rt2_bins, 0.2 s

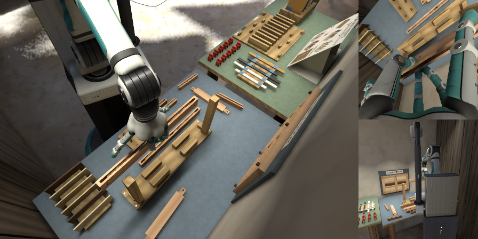R 503 69 353, -2 3 -100, 93 37 -1, 15, tips 0 -18 147, 108 -35 134, 8 12 146, -8 12 146, -111 -36 130. Base. Camera 790 -5 934, -46 27 -85, 44 90 5

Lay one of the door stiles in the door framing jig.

0 115 129 98 128 128 128 255 128 128 128 128 128 128 128 128 128 128 128 128 128 128 128 128 128 128
